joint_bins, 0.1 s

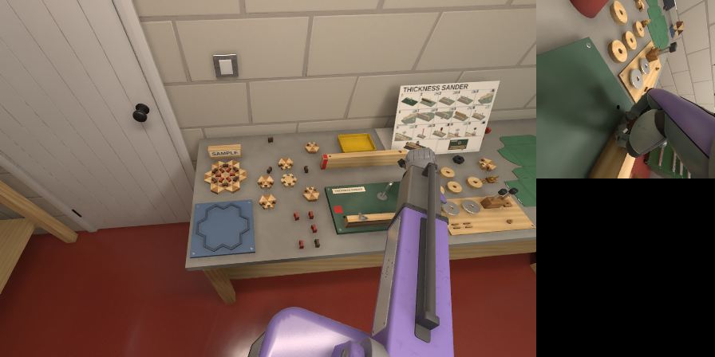R joints 7 80 151 -33 -86 55, 631 -171 46, -45 2 -89, 36 -91 -20, 0, tips 15 34 121, 16 62 122, 7 32 78, -8 29 71, -16 30 61. Torso joints 699. Base. Camera 27 196 831, 57 20 -80, 33 -94 0

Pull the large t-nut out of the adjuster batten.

134 129 139 143 118 117 0 128 130 127 128 127 127 127 128 127 128 128 127 128 129 127 128 128 128 128
